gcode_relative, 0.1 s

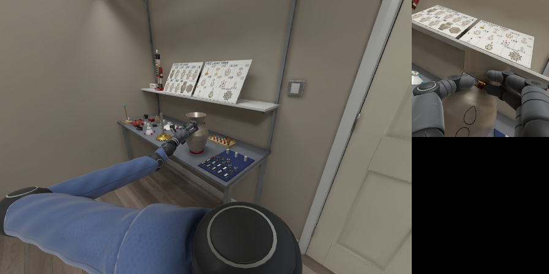R 470 -992 969, -15 -95 28, -89 25 37, 21, tips 0 -22 158, 15 21 160, -15 21 160. Base. Head -72 22. Camera 84 -94 1285, 28 -88 -38, -95 -31 0

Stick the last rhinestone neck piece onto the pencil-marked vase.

G91 G1 X-1.1 Y0.2 Z0.2 A0.5 B0.2 C1.6 S21.6
